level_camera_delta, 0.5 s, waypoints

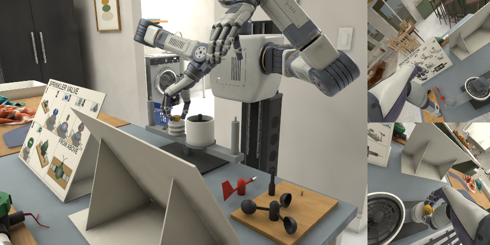R -31 277 995, 0 100 0, -99 0 -12, 25, tips 15 26 124, 24 66 126, 6 67 125, -10 40 61, -21 39 55. L 109 70 808, 0 100 0, 74 0 67, 96, tips 15 12 123, 21 -106 124, 4 -106 125, -13 -107 122, -28 -104 102. Camera 417, -1 29 96, 100 3 0

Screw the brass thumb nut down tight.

R500500501500377499510t501496500i500506500m500505500r500500504l500500504 L500500501
